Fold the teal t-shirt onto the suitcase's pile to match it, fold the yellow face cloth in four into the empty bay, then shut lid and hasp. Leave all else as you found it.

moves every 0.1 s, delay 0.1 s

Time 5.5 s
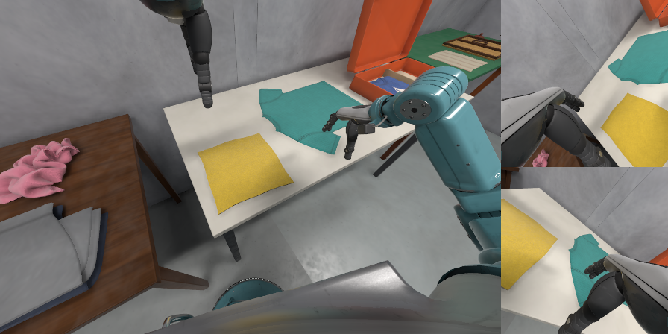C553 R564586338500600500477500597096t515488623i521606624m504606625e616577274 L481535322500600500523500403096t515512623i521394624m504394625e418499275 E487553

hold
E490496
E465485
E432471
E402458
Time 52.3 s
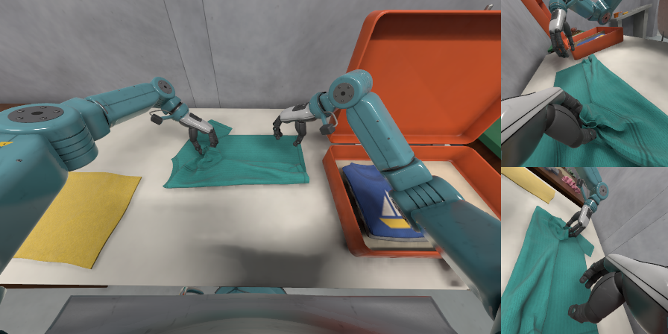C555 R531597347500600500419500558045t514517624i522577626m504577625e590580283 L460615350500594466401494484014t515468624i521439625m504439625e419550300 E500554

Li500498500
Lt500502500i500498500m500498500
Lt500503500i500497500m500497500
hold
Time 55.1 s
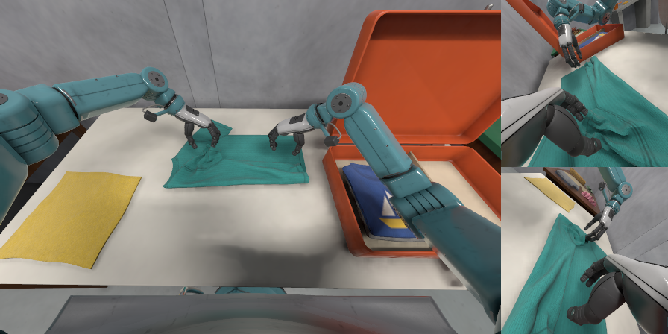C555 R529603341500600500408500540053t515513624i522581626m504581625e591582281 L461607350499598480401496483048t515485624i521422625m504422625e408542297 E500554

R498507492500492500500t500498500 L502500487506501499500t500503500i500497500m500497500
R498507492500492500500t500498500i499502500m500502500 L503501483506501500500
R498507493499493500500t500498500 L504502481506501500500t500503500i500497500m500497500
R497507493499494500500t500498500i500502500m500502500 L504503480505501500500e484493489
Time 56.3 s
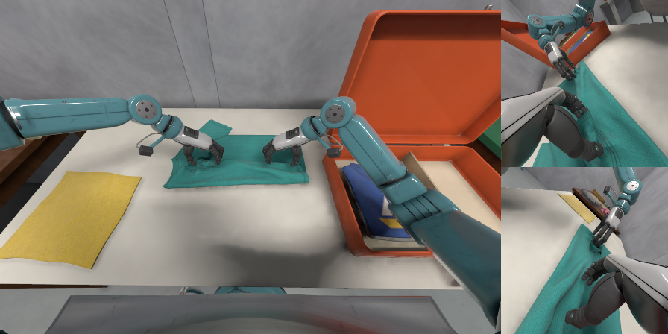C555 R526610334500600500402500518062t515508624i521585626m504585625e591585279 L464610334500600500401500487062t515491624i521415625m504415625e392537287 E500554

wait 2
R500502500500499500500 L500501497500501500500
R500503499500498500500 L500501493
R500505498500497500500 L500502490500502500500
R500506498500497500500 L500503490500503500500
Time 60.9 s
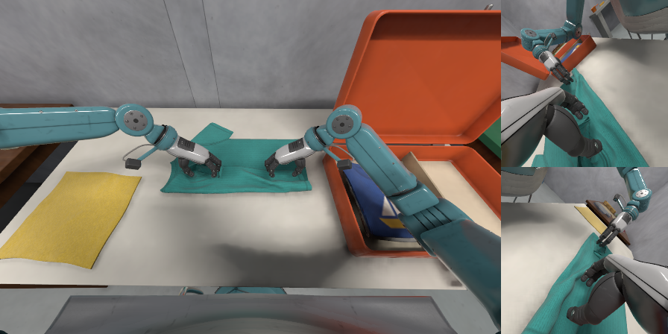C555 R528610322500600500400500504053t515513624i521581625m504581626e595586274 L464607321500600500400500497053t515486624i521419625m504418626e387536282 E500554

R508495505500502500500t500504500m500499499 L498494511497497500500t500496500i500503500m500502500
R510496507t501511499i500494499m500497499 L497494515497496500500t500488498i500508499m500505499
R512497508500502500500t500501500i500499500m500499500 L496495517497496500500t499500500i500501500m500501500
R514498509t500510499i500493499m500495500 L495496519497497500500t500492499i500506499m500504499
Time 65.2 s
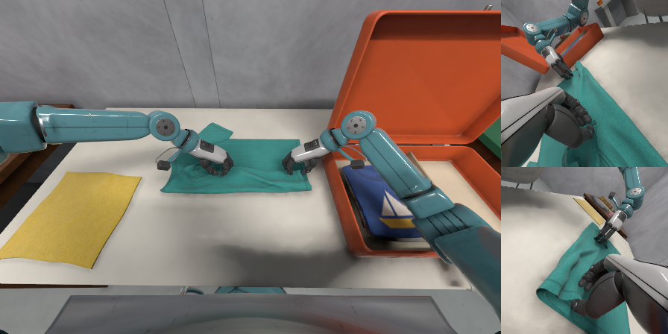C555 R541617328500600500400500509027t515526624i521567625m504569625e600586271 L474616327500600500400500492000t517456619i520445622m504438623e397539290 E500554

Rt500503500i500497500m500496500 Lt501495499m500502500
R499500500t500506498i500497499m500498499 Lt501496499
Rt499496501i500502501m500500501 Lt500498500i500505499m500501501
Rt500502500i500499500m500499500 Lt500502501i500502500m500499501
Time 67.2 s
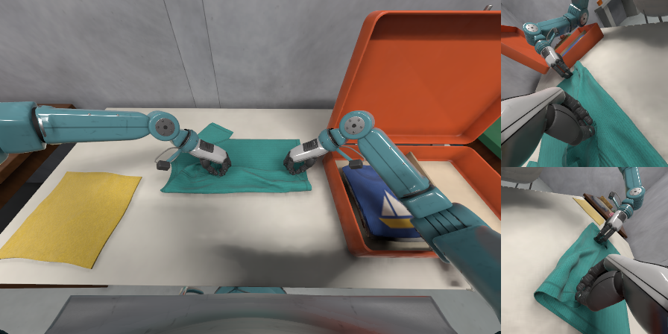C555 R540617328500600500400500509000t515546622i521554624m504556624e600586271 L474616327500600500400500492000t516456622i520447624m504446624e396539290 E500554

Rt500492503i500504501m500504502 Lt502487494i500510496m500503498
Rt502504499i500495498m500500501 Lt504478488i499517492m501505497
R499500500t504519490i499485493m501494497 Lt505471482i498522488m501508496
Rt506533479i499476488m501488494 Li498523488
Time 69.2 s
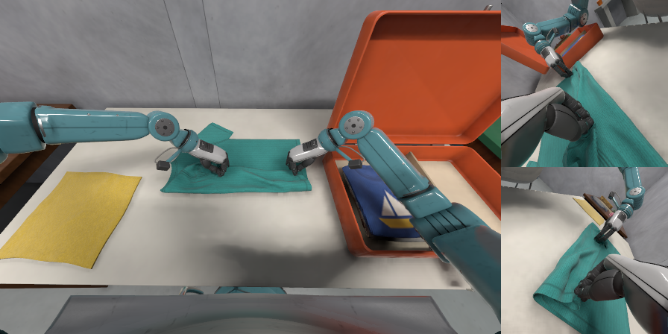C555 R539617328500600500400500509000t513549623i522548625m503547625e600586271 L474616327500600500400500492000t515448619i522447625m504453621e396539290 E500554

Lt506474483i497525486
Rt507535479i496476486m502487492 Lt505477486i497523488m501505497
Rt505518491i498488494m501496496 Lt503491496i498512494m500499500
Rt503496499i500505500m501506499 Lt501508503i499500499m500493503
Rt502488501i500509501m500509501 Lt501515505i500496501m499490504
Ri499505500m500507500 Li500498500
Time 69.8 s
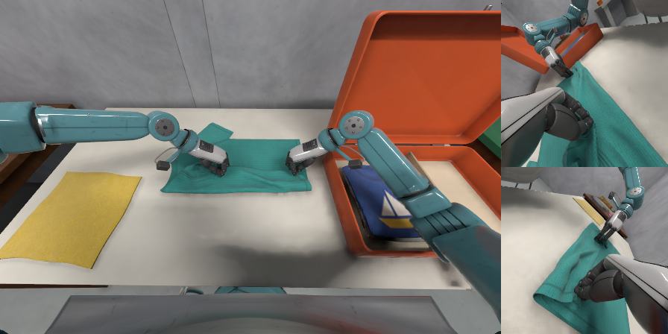C555 R539617328500600500400500509000t514548623i523551626m504550625e600586271 L474616327500600500400500492000t515449620i521445625m504452622e396539290 E500554

Lt500512504m500493503
Ri499501500m500501500
Lm501499500
Rt500497500i500503500m501503500 L500499500t500503500i500498500m501497500
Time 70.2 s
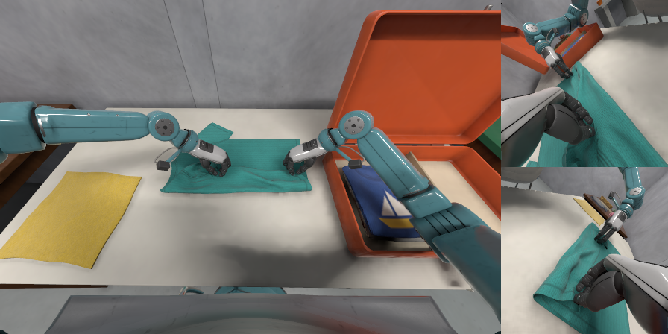C555 R539617328500600500400500509004t515537624i521557626m504557625e600586271 L474616327500600500400500492004t515462624i521443625m504444625e396539290 E500554

R500499500 Lt500503500
R500498500t500495500i500504500m500504500 L500498500t500505500i500496500m500495500
Ri500503500m500503500
R500498501t500496500i500504500m500504500 L500498501t500505500i500495501m500496500
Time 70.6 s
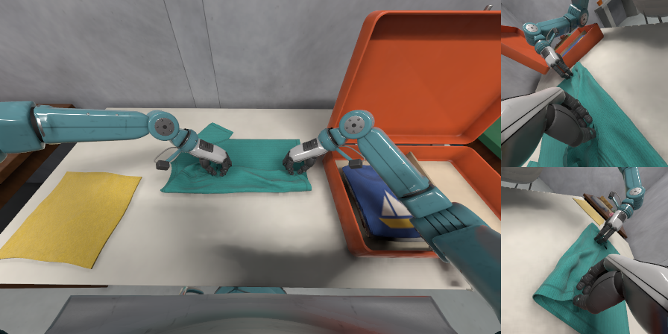C555 R539616328500600500400500509012t515533624i521560626m504560625e600586271 L474615327500600500400500492012t515466624i521440625m504440625e396539290 E500554

R500498501t500497500i500504500 L500498501m500497500
R500497501500501500500t500496500i500504500m500504500 L499497501t500505500i500495500m500496500
R499496501t500496500i500504500m500504500 L499496501
R498495502500501500500t500496500i500504500m500504500 L498494501t500504500i500496500m500496500
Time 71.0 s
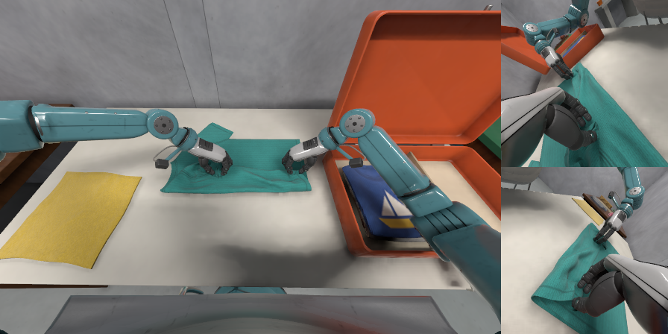C555 R539615329500600500400500510020t515529624i521565625m504565625e600585272 L474615327500600500400500492021t515471624i522435625m504435625e396539290 E500554

R496494503500501500500t500496500i500504500m500503500 L497492502m500497500
R495492505500502500500t500496500i500504500m500504500 L496490503t500504500i500496500m500496500
R494492506500502500500t500496500i500503500 L494488504m500497500
R493493507500502500500t500496500i500504500m500504500 L493489504t500504500i500496500m500496500
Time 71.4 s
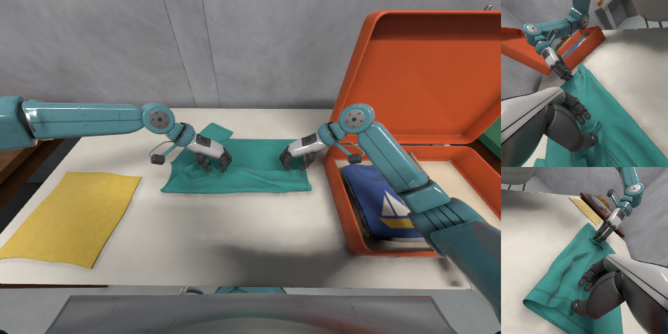C555 R538612330500600500401500512030t515525624i521569625m504569625e599585273 L472611328500600500400500492029t515475624i522431625m504431625e395537289 E500554

R492493507t501496500m500503500 L492491504t500504500i500497500m500497500
R491495508500502500500t501496500i500504500m500504500 L492494505t501504500i500496500m500496500
R490498509500503500500m500503500 L492497505t501504500m500497500
R489500511500504500500t500496500i500504500m500504500 L491499506t500504500i500496500m500496500
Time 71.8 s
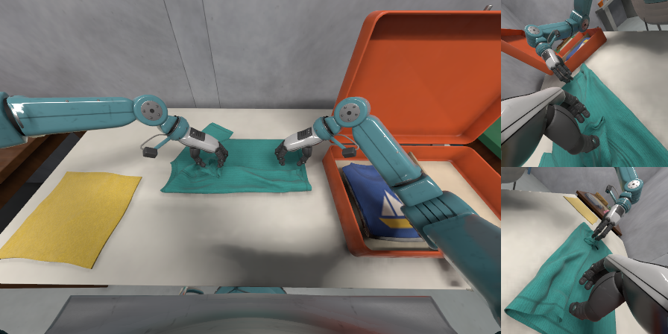C555 R534610334500600500401500515039t515520624i521574626m504574625e596584277 L469607330500600500400500492038t515480624i522426625m504426625e393536288 E500554

R488501513500504500500 L489500507t500503500
R485502516500504500500t500496500i500503500m500503500 L488500507t500504500i500496500m500496500e497499498
R483503518500505500500m500502500 L487500508
R482504520501505500500t500497500i500503500m500503500 L486500509t500504500i499497500m500497500
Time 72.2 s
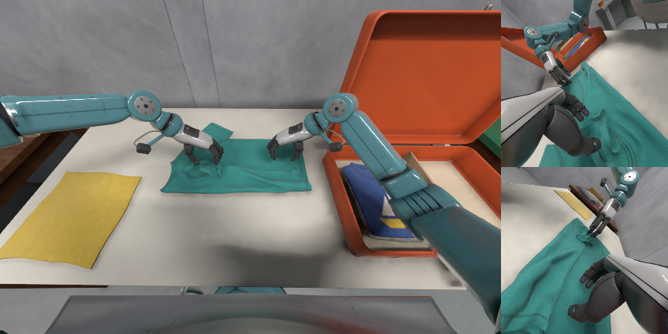C555 R528610339500600499402500521046t515516624i521577626m504577625e590583281 L464607333500600500400500492047t515484624i522422625m504422625e392537287 E500554

R481504522501505500500 L485500510
R485504517t500498500m500502500 L488500508
R492503509 Li500499500
hold
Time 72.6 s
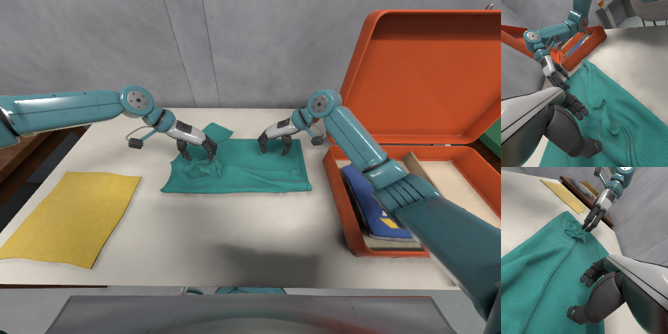C555 R522612347500600500403500526051t515514624i522580626m504580625e583581285 L459607336500600500400500492052t515487624i521420625m504420625e391538286 E500554

L500500500
R501500499500501500500
R500500500
hold
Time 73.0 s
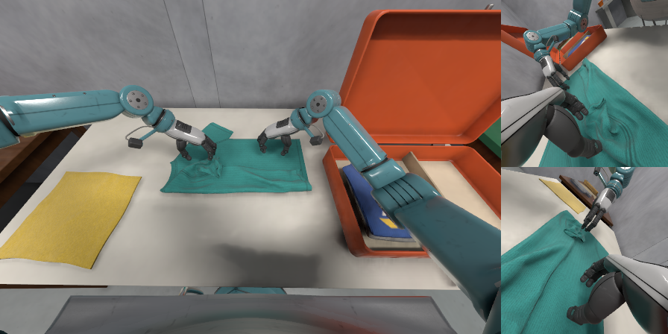C555 R522612347500600500404500527052t515513624i522580626m504580625e582581286 L459607336500600500400500492052t515487624i521420625m504420625e391538286 E500554

L501500500t500501500i500498500m500498500
R498500500 L503500502
R496500500 L504500504t500504500i500496500m500496500
R495500500 L505500505
R495500500 L506501505t500505500i500496500m500496500
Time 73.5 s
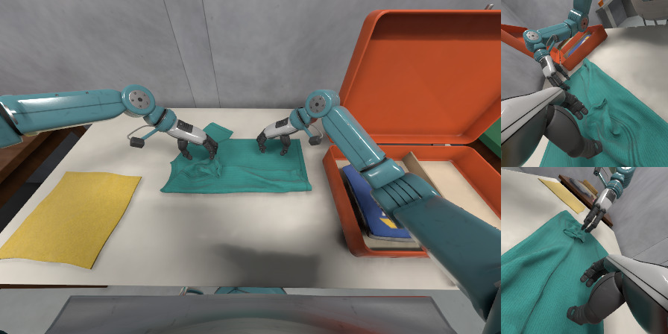C555 R521612347500600500404500527052t515513624i522580626m504580625e581581286 L460607337500600500400500492056t515488624i521417625m504418625e392538286 E500554

R494501500 L507501506t500505500i500496500m500496500
R494501500 L507502506i500496500m500496500
R494501500 L506503505t500505500i500495500m500494500
R495502500 L505503504t500504500i500496500
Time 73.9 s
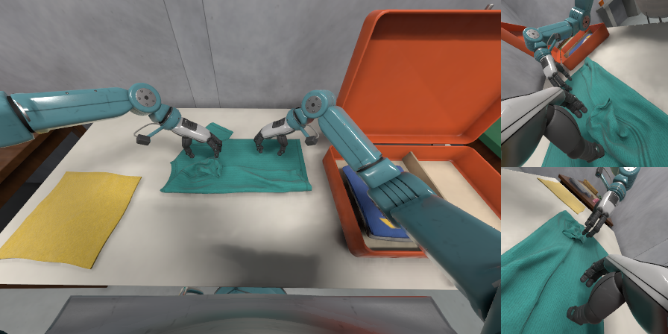C555 R518612347500600500404500527052t515513624i522580626m504580625e580581286 L463607340500600500400500492066t515494624i521413625m504413625e395539289 E500554

R497502500 L504503504t500507500i500494500m500493500
R498502499 L503504503t500504500i500496500m500496500
R499503500 L502505501t500506500i500495500m500495500
R499505500 L501507500
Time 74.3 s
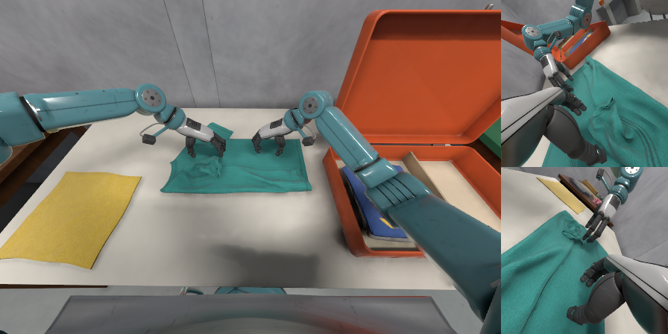C555 R517613347500600500404500527052t515513624i522580626m504580625e579582287 L465609341500600500400500492080t515501624i521406626m504405625e397540290 E500554

R500507500 L501510500
R500508500 L501512500i500499500e504503502
R500508500 L500513500
R500508500 L500512500
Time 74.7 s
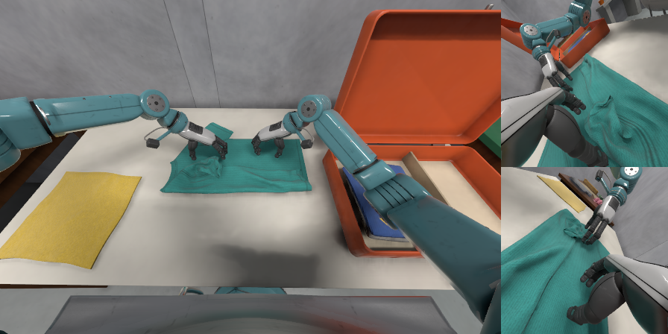C555 R517616347500600500404500527052t515513624i522580626m504580625e578582286 L465613341500600500400500492086t515504624i521403626m504403625e398542291 E500554

R500508500 L500511500
R500505500 L500507501
hold
R500501500
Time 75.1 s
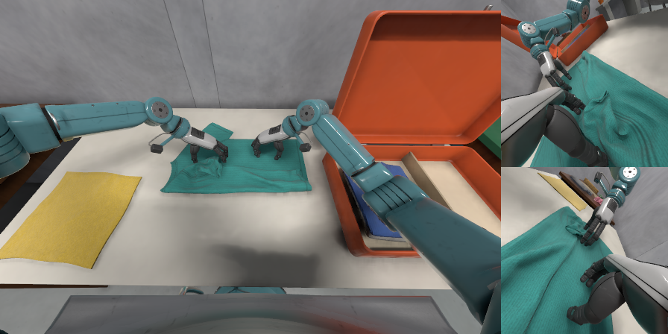C555 R517619347500600500404500527052t515513624i522580626m504580625e578583285 L465618341500600500400500492087t515504624i521402625m504403625e399544291 E500554

R500501500
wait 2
Ri499501500 L500500500t500499500
Lt501490501i500506501m500503500
Lt500498500i500502500m500502500
Lt500492501i500505501m500503500
Lt501480500i500513501m500508500
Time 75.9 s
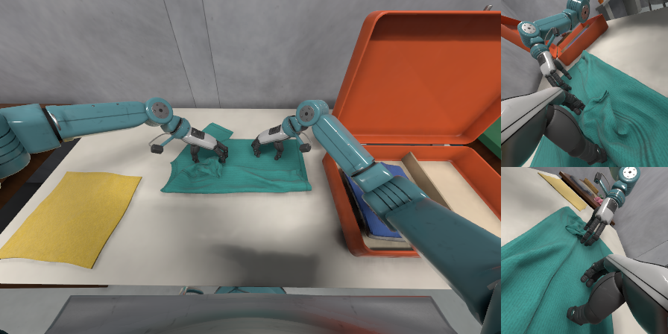C555 R517619348500600500404500527052t515513624i521580625m504580625e578583285 L465618341500600500400500492078t515499625i521406626m504405625e399544291 E500554

Lt500499500i500500499m500501500
Lt500492500i500505500m500504500
Ri501501500 Lt499507499i500494499m500501500
Lt500496499i500501500m500504500
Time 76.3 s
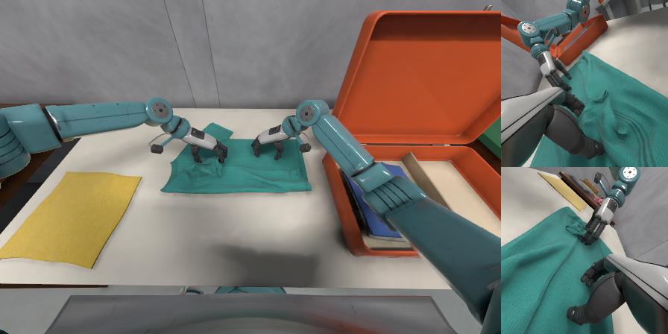C555 R517619348500600500404500527052t515513624i521580625m504580625e578583285 L465618341500600500400500492066t515491626i521411626m504409626e399544291 E500554

Rm500501501 Lt500506499i500498499m500501500
Lt500502499i500502499m500503499
Li500503500m500502500
Ri500500499 Lt500492500i500502500m500502500
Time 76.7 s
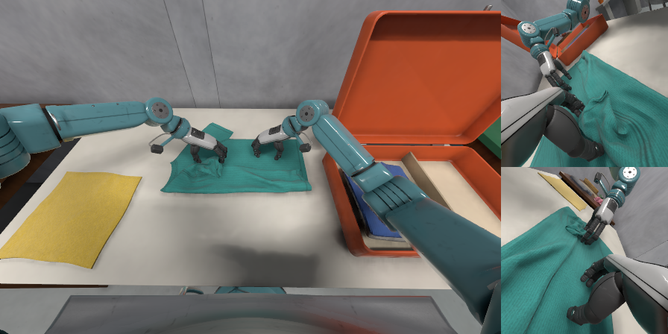C555 R517619348500600500404500527052t515513624i521581625m504580626e578583285 L465618341500600500400500492066t515493625i521411625m504412625e399544291 E500554

Lt501485499i500506500m500504500
Lt501477497i500512499m500507499
Ri500500501 Lt501478496i500515499m500510499
Rm500501500 L501500500i500511499m500509499
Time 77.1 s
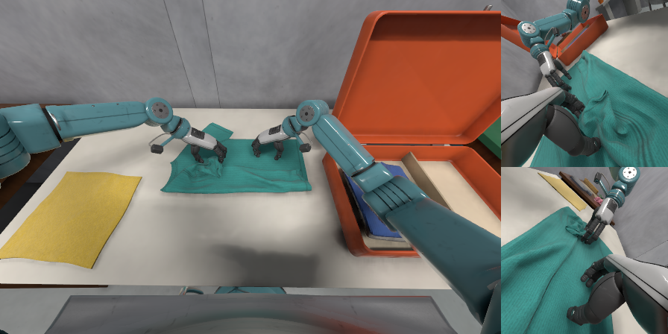C555 R517619348500600500404500527052t515513624i521581625m504580626e578584285 L465618341500600500400500492046t516479623i521418625m504417625e399544291 E500554

Lt500495500m500508500
Lt500502501i500501500m500504500
Lt499509503i500497501m500499501
Lt499516503i500494501m500495501
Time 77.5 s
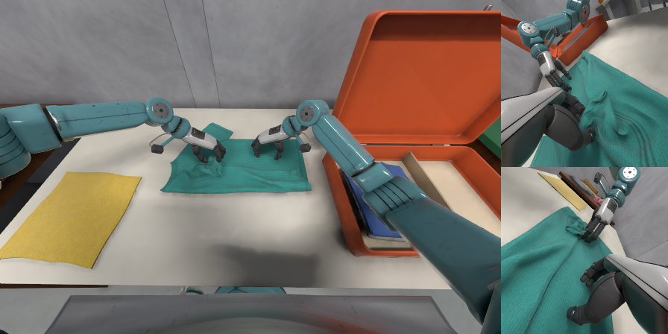C555 R517619348500600500404500527052t515513624i521581626m504580625e578584285 L465618341500600500400500492024t516466622i521429624m504427624e399544291 E500554

Lt499516502i500493501m500495501
Ri499499500
Li500498500
hold
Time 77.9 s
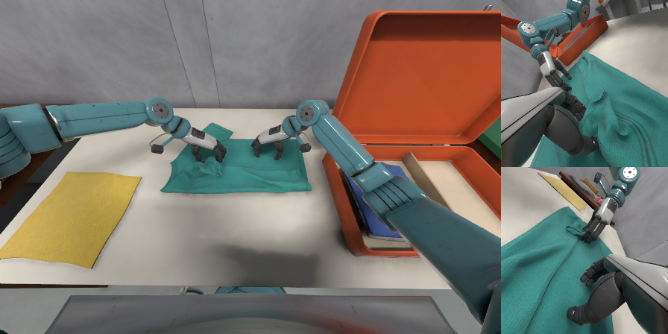C555 R517619348500600500404500527052t515513624i521580626m504580625e578584285 L465618341500600500400500492046t515483624i521422626m504422625e399544291 E500554

hold
Rm500501500 Lt500497500i500502500m500501500
Ri500500499 Lt501490499i500505499m500503499
Lt501483498i500510499m500505499
Rt501500500 Lt501482497i500511499m500506499
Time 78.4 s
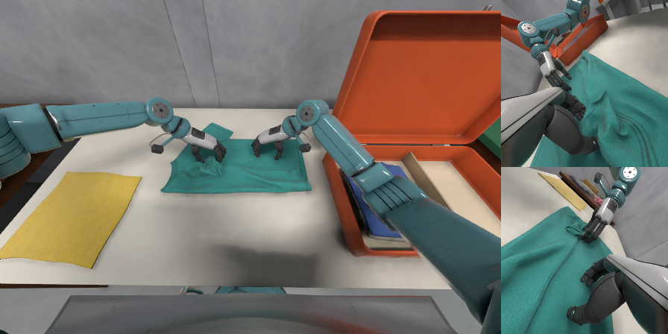C555 R517619348500600500404500527052t515513624i521580625m504580625e578584285 L465618341500600500400500492039t515478624i521425625m504424625e399544291 E500554

Lt502479494i500514497m500509498
Ri500500501 Lt501489497i500509498m500507499
Lt500497500i500504500m500505500
Lt499505503i500499502
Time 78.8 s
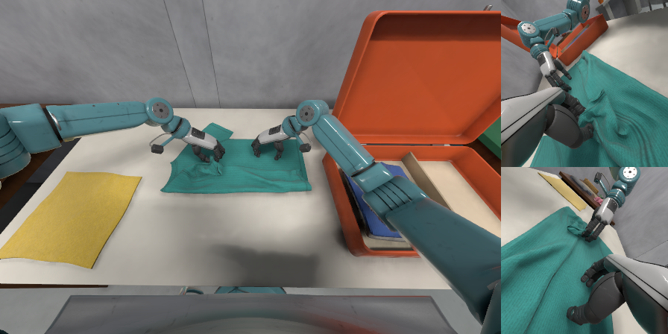C555 R517619348500600500404500527052t515513624i521580625m504580625e578583285 L465618341500600500400500492008t517459620i521439623m504433623e399544291 E500554

Lm500502501
Ri501501500 Lt499504502
Lt500501501i500501500m500503501
Lt500501501m500502500
Lt500494499i500504499m500504499
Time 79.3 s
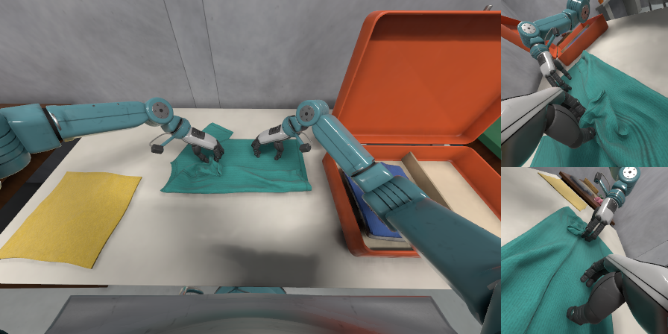C555 R517619348500600500404500527052t515513624i521580626m504581625e578583285 L465618341500600500400500492012t516464623i521438625m504436625e399544291 E500554

Rt500500499 Lt501488496i500508497m500505498
Lt502479491i499514495m500508497
Lt503476488i499516494m500509497
Rt500500501i500500499 Lt504472484i499520491m501510496
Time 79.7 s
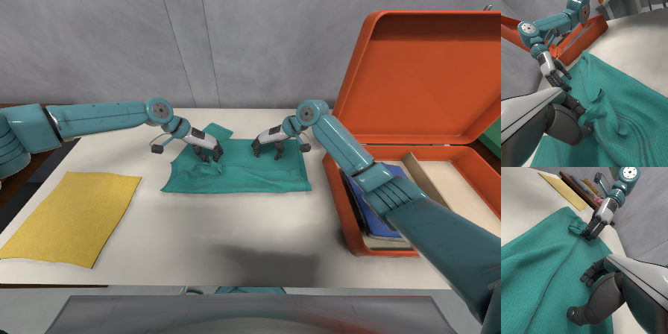C555 R517619348500600500404500527052t515513624i521580626m504581625e578583285 L465618341500600500400500492000t516457621i521443623m504442623e399544291 E500554

Lt504471483i499521490
Lt505470482i500523489m501509496
L501500500t505469482
Ri500500501 Li499524489
Lt505468481m500509496
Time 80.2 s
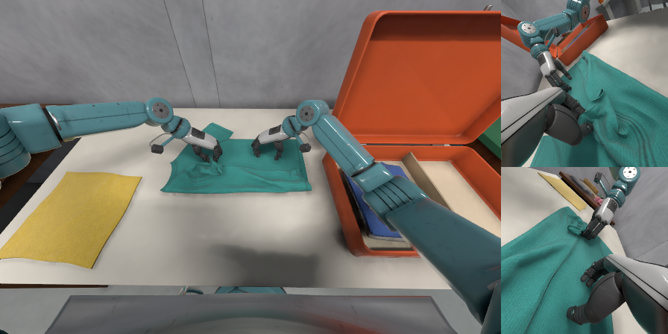C555 R517619348500600500404500527052t515513625i522580625m504581625e578583285 L465618341500600500400500492000t516456621i520442624m505445622e399544291 E500554

Li499525488m500510496
Rm500500501
Rm500500501 Li497525488
Rm501500500 Lt504467481
Ri499500500m500501500 Lm500509496
L500498499t504467480i497526487
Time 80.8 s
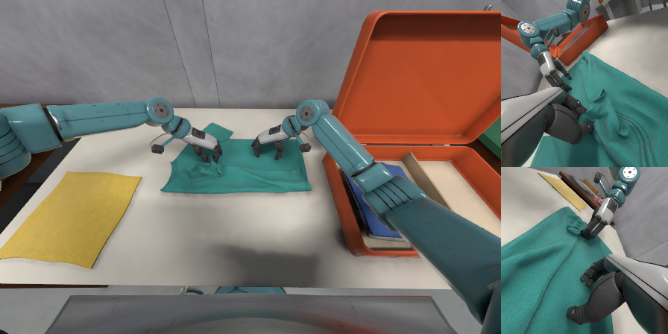C555 R517619348500600500404500527052t515513625i521580626m504580626e578583285 L465618341500600500400500492000t517456622i522442625m505447623e399544291 E500554

Rt499500499 L500492499t504467480m500510495
L499487498i497527487
L500484497t504466480
Ri501500500 L500482495t504466479i497527486
